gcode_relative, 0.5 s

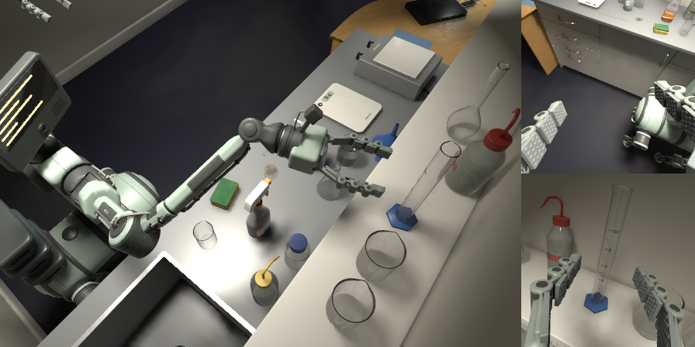R 410 -865 469, 32 -94 -10, -95 -33 0, 75. L 431 313 333, 27 -75 -61, -83 -50 25, 116. Camera 24 -925 1010, 39 36 -85, 62 -78 -4

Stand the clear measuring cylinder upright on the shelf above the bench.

T1 G91 G1 X-14.8 Y42.1 Z13.3
